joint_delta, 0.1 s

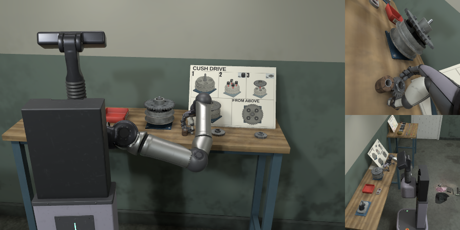R joints 144 115 66 108 -84 -88 -28, 354 -423 832, 1 0 -100, 89 46 1, 55, tips 12 5 105, 20 73 105, 5 73 105, -9 34 55. Torso joints 576. Base. Camera -1062 -283 1515, 92 -4 -39, -4 -100 1

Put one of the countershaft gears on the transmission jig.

R499501498499500501499489t501509500i500492500m500492500r500500500 B500500500
